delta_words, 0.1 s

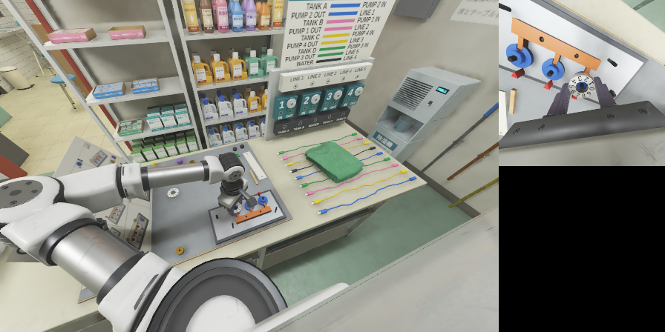R -53 564 315, 0 100 0, -51 0 -86, 45. Base. Camera 631, 0 73 68, 100 0 0

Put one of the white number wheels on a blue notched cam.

R down 7 close 9 B500500500
